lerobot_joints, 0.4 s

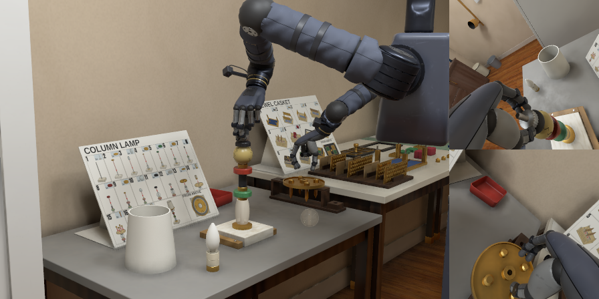R joints 82 71 -116 127 25 -59 91, 448 -296 134, 0 0 -100, 99 -16 0, 44, tips 15 17 125, 24 76 126, 6 76 125, -10 41 66, -21 39 59. L joints 115 13 -120 97 105 -101 167, 483 121 300, 0 -1 -100, 7 -100 1, 25, tips 15 -26 124, 24 -67 125, 6 -66 125, -10 -43 56, -22 -42 51. Torso joints 729. Base. Camera -209 1562 560, 45 -87 -19, -89 -46 0
{"right_j1.pos": 82.1, "right_j2.pos": 70.8, "right_j3.pos": -115.7, "right_j4.pos": 126.6, "right_j5.pos": 25.3, "right_j6.pos": -59.3, "right_j7.pos": 90.6, "right_grip.pos": 46, "right_thumb_x.pos": 15.2, "right_thumb_y.pos": 17.1, "right_thumb_z.pos": 124.7, "right_index_x.pos": 24.1, "right_index_y.pos": 75.9, "right_index_z.pos": 125.5, "right_middle_x.pos": 5.8, "right_middle_y.pos": 76.0, "right_middle_z.pos": 125.2, "right_ring_x.pos": -9.6, "right_ring_y.pos": 40.5, "right_ring_z.pos": 65.6, "right_little_x.pos": -21.4, "right_little_y.pos": 39.4, "right_little_z.pos": 59.2, "left_j1.pos": 114.8, "left_j2.pos": 13.2, "left_j3.pos": -119.8, "left_j4.pos": 96.7, "left_j5.pos": 105.1, "left_j6.pos": -101.2, "left_j7.pos": 167.1, "left_grip.pos": 26, "left_thumb_x.pos": 14.9, "left_thumb_y.pos": -26.2, "left_thumb_z.pos": 124.1, "left_index_x.pos": 23.6, "left_index_y.pos": -67.4, "left_index_z.pos": 125.4, "left_middle_x.pos": 6.0, "left_middle_y.pos": -65.8, "left_middle_z.pos": 124.8, "left_ring_x.pos": -10.0, "left_ring_y.pos": -43.4, "left_ring_z.pos": 55.6, "left_little_x.pos": -22.0, "left_little_y.pos": -42.2, "left_little_z.pos": 50.9, "t1.pos": 728.7, "forward.pos": 0.0, "left.pos": 0.0, "turn_left.pos": 0.0}

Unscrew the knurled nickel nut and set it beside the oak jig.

{"right_j1.pos": 82.1, "right_j2.pos": 70.8, "right_j3.pos": -115.7, "right_j4.pos": 126.7, "right_j5.pos": 25.2, "right_j6.pos": -59.4, "right_j7.pos": 90.6, "right_grip.pos": 46, "right_thumb_x.pos": 15.2, "right_thumb_y.pos": 17.1, "right_thumb_z.pos": 124.8, "right_index_x.pos": 24.1, "right_index_y.pos": 76.0, "right_index_z.pos": 125.5, "right_middle_x.pos": 5.8, "right_middle_y.pos": 76.1, "right_middle_z.pos": 125.2, "right_ring_x.pos": -9.7, "right_ring_y.pos": 40.2, "right_ring_z.pos": 66.2, "right_little_x.pos": -21.3, "right_little_y.pos": 39.6, "right_little_z.pos": 58.7, "left_j1.pos": 116.1, "left_j2.pos": 14.5, "left_j3.pos": -119.7, "left_j4.pos": 102.0, "left_j5.pos": 98.9, "left_j6.pos": -98.6, "left_j7.pos": 159.5, "left_grip.pos": 35, "left_thumb_x.pos": 14.7, "left_thumb_y.pos": -21.9, "left_thumb_z.pos": 124.2, "left_index_x.pos": 23.7, "left_index_y.pos": -71.8, "left_index_z.pos": 125.4, "left_middle_x.pos": 5.8, "left_middle_y.pos": -70.0, "left_middle_z.pos": 124.9, "left_ring_x.pos": -10.1, "left_ring_y.pos": -43.6, "left_ring_z.pos": 55.4, "left_little_x.pos": -21.6, "left_little_y.pos": -42.3, "left_little_z.pos": 51.0, "t1.pos": 728.7, "forward.pos": 0.0, "left.pos": -0.1, "turn_left.pos": 0.0}
